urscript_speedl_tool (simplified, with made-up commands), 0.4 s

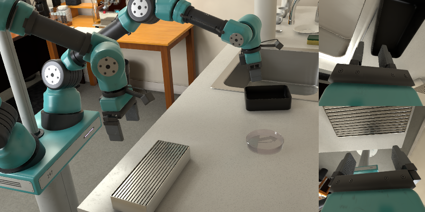R -146 534 895, 9 100 -3, -35 0 -94, 94. L 305 620 1334, 17 99 -2, -12 0 -99, 40. Camera 715, -5 47 88, 100 10 0

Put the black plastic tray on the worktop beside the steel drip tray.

right: speedl(in_tool([0.000, 0.000, 0.000, 0.00, 0.00, 0.00]), a=5)
right: rq_move(0)
left: speedl(in_tool([0.053, 0.008, 0.100, 0.00, 0.00, 0.00]), a=5)
left: rq_move(148)
